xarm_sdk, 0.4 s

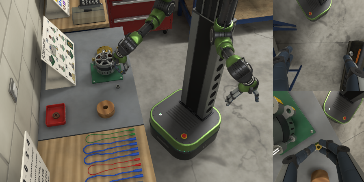R 441 -202 98, -3 5 -100, -53 85 5, 6, tips 0 -15 145, 12 9 146, -12 8 146. L 198 481 256, 0 0 -100, -81 59 0, 126, tips 0 75 145, 12 -74 147, -12 -74 147. Base. Camera 1175 893 1439, -40 -52 -76, -77 63 -3
right.set_servo_cartesian([441.1, -201.8, 98.0, 176.9, 0.0, -148.0])
right.set_gripper_position(43)
right.move_thumb(0.0, -14.9, 144.8)
right.move_index(11.5, 9.0, 146.4)
right.move_middle(-11.5, 8.3, 146.3)
left.set_servo_cartesian([198.3, 480.9, 255.7, -179.9, 0.0, -126.1])
left.set_gripper_position(850)
left.move_thumb(0.0, 75.2, 145.4)
left.move_index(11.5, -74.1, 146.5)
left.move_middle(-11.5, -74.1, 146.5)
base.move(0.0, 0.0, 0.0)

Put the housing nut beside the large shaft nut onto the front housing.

right.set_servo_cartesian([454.9, -238.8, 143.3, 177.0, -0.2, -128.1])
right.set_gripper_position(0)
right.move_thumb(0.0, -6.9, 141.8)
right.move_index(11.5, 1.9, 143.4)
right.move_middle(-11.5, 1.3, 143.3)
left.set_servo_cartesian([198.3, 480.8, 255.8, -179.9, 0.0, -126.1])
base.move(-0.1, 0.1, 0.0)
